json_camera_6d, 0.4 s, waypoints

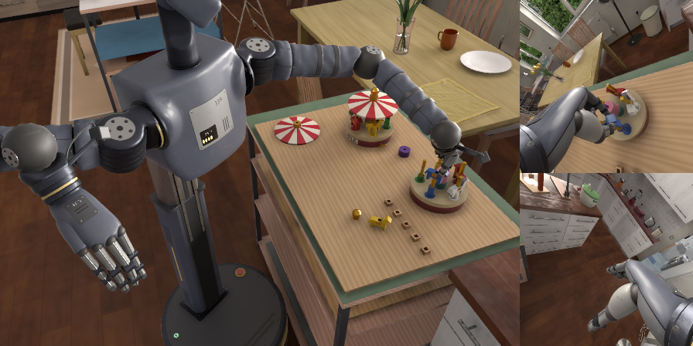R -241 141 720, 5 74 67, 76 40 -51, 96, tips 15 -12 123, 21 106 124, 4 106 125, -13 107 122, -28 104 102. L 548 -8 1268, -2 69 72, -69 51 -51, 5, tips 16 -31 124, 16 -59 125, 7 -45 63, -10 -43 56, -22 -42 51. Base. Camera 1903, -5 -74 -67
{"right": {"position": [-0.241, 0.141, 0.720], "rotation": [0.645, -0.536, 0.544, 0.762, 0.403, -0.507], "gripper": 0.096, "thumb": [0.015, -0.012, 0.123], "index": [0.021, 0.106, 0.124], "middle": [0.004, 0.106, 0.125], "ring": [-0.013, 0.107, 0.122], "little": [-0.028, 0.104, 0.102]}, "left": {"position": [0.548, -0.008, 1.268], "rotation": [0.726, 0.504, -0.468, -0.688, 0.514, -0.513], "gripper": 0.005, "thumb": [0.016, -0.031, 0.124], "index": [0.016, -0.059, 0.125], "middle": [0.007, -0.045, 0.063], "ring": [-0.010, -0.043, 0.056], "little": [-0.022, -0.042, 0.051]}, "base": [0.000, 0.000, 0.000]}

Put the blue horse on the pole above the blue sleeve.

{"right": {"position": [-0.241, 0.141, 0.720], "rotation": [0.645, -0.536, 0.544, 0.762, 0.403, -0.507], "gripper": 0.096, "thumb": [0.015, -0.012, 0.123], "index": [0.021, 0.106, 0.124], "middle": [0.004, 0.106, 0.125], "ring": [-0.013, 0.107, 0.122], "little": [-0.028, 0.104, 0.102]}, "left": {"position": [0.549, 0.007, 1.281], "rotation": [0.726, 0.503, -0.469, -0.688, 0.514, -0.513], "gripper": 0.000, "thumb": [0.017, -0.043, 0.121], "index": [0.018, -0.048, 0.121], "middle": [0.007, -0.045, 0.062], "ring": [-0.011, -0.043, 0.056], "little": [-0.021, -0.041, 0.052]}, "base": [0.000, 0.000, 0.000]}
